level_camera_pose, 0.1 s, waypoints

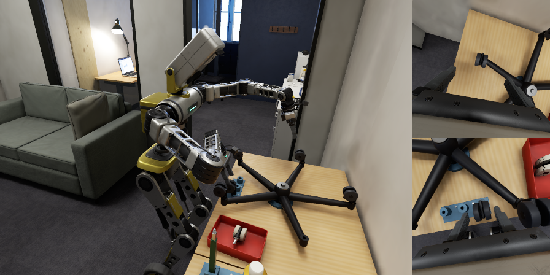R 123 645 920, 40 91 -13, -32 0 -95, 56. L 479 513 1160, 36 93 -10, -27 0 -96, 110. Base. Camera 767, 1 44 90, 100 -3 0
R531661480540591487468500405056 L620628540536593490473500404110 B500500500

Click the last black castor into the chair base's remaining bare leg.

L620628540537592489472500404110
